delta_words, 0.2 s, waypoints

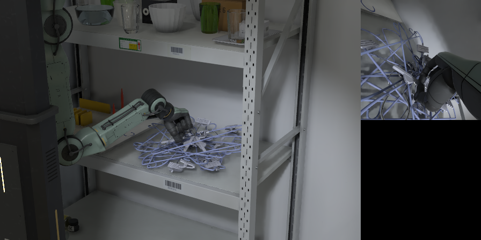R 6 818 2008, 37 93 5, 28 -17 95, 0, tips 23 44 128, 27 65 131, 8 54 76, -14 52 67. Base. Camera 901, 0 35 94, 100 1 0

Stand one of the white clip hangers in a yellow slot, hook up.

R right 4 up 2 away 6 tipaway 1 cw 4 open 1t502512494i501487493m500500500r500500500 B499500500
